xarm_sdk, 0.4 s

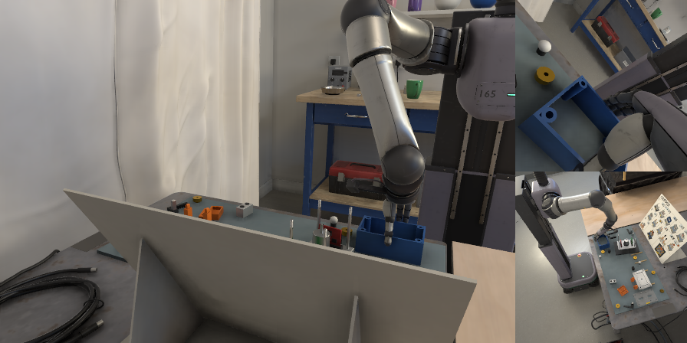R 335 -168 784, -1 0 -100, -100 -2 1, 81, tips 13 -16 100, 18 94 102, 3 94 103, -10 95 99. Base. Camera 1098 -103 1146, -85 -43 -31, -45 89 0
arm.set_servo_cartesian([334.6, -168.2, 783.5, 179.7, 0.2, -89.1])
arm.set_gripper_position(850)
arm.move_thumb(12.6, -15.7, 100.4)
arm.move_index(17.8, 93.7, 101.7)
arm.move_middle(3.2, 94.3, 102.8)
arm.move_ring(-10.4, 95.0, 99.1)
base.move(0.0, 0.0, 0.0)

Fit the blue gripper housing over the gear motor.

arm.set_servo_cartesian([334.0, -168.3, 776.0, 179.8, 0.2, -89.1])
arm.move_thumb(12.6, -12.7, 102.4)
arm.move_index(17.8, 89.7, 103.7)
arm.move_middle(3.2, 90.3, 104.8)
arm.move_ring(-10.4, 92.0, 101.1)
base.move(0.0, -0.3, 0.0)
